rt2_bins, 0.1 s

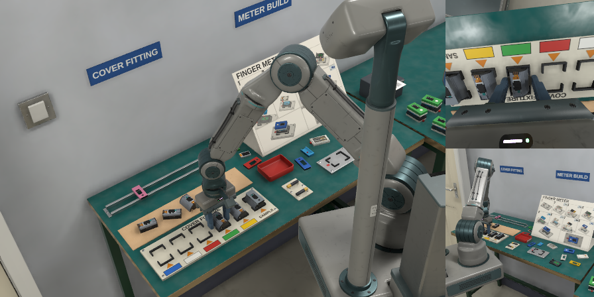R 291 424 22, 0 0 -100, -39 92 0, 47. Base. Camera -796 545 1174, 77 -11 -63, -21 -98 -8

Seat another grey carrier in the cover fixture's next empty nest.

0 129 128 131 128 128 128 147 128 128 128
